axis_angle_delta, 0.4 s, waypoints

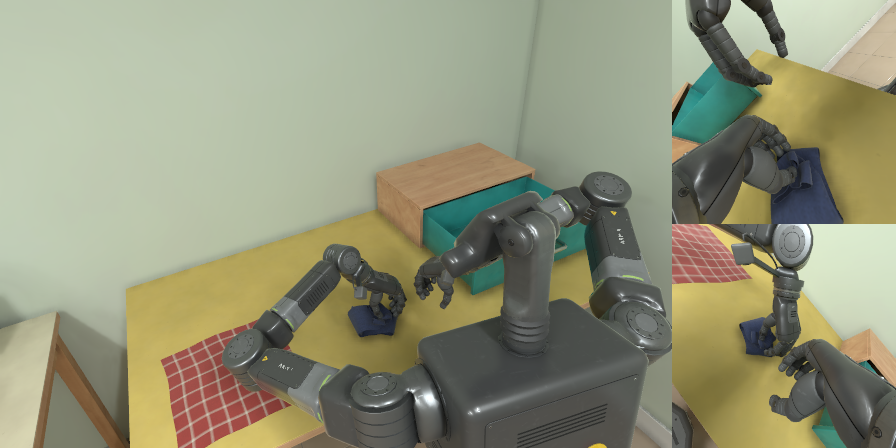R 377 -19 130, 0 0 -100, 87 49 0, 38, tips 15 20 124, 21 73 126, 4 74 125, -13 74 122, -27 75 109. L 456 69 39, 0 0 -100, 6 100 0, 24, tips 15 -27 124, 21 -66 125, 4 -66 126, -12 -67 122, -27 -69 109. Base. Camera -311 343 857, 82 -17 -54, -26 -96 -9

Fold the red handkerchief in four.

right position: 0.0 0.0 0.0; gripper: 3.8; thumb: 0.0 0.1 0.0; index: 0.0 -0.1 0.0; middle: 0.0 -0.1 0.0; ring: 0.0 0.0 0.0; little: 0.0 0.0 0.0
left position: 0.0 -0.4 3.9; gripper: 3.0; thumb: 0.0 0.3 0.0; index: 0.0 -0.3 0.0; middle: 0.0 -0.3 0.0; ring: 0.0 -0.3 0.0; little: 0.0 -0.3 0.0
base: 0.0 0.0 0.0
